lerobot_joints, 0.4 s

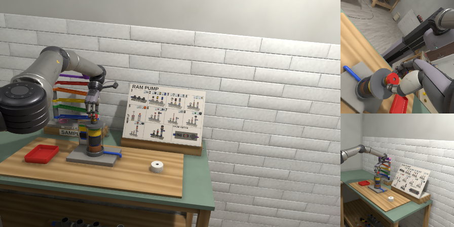R joints 111 9 -41 51 -150 105 -12, 471 -355 229, 0 0 -100, -89 46 0, 26, tips 12 19 104, 20 58 105, 5 59 105, -8 36 47. Torso joints 800. Base. Camera -521 -266 611, 85 -40 -34, -40 -91 9
{"j1.pos": 110.8, "j2.pos": 8.6, "j3.pos": -40.8, "j4.pos": 51.1, "j5.pos": -150.2, "j6.pos": 104.9, "j7.pos": -12.2, "grip.pos": 33, "thumb_x.pos": 12.2, "thumb_y.pos": 19.5, "thumb_z.pos": 104.3, "index_x.pos": 20.1, "index_y.pos": 58.2, "index_z.pos": 104.9, "middle_x.pos": 4.8, "middle_y.pos": 58.8, "middle_z.pos": 105.2, "ring_x.pos": -8.2, "ring_y.pos": 35.6, "ring_z.pos": 47.1, "t1.pos": 800.4, "forward.pos": 0.0, "left.pos": 0.0, "turn_left.pos": 0.0}

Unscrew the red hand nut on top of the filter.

{"j1.pos": 111.5, "j2.pos": -15.7, "j3.pos": -53.4, "j4.pos": 74.4, "j5.pos": -157.2, "j6.pos": 78.9, "j7.pos": -69.0, "grip.pos": 14, "thumb_x.pos": 11.9, "thumb_y.pos": 32.2, "thumb_z.pos": 101.4, "index_x.pos": 19.6, "index_y.pos": 52.1, "index_z.pos": 104.0, "middle_x.pos": 4.9, "middle_y.pos": 51.9, "middle_z.pos": 102.9, "ring_x.pos": -8.2, "ring_y.pos": 35.1, "ring_z.pos": 47.5, "t1.pos": 800.9, "forward.pos": 0.0, "left.pos": 0.0, "turn_left.pos": 0.0}
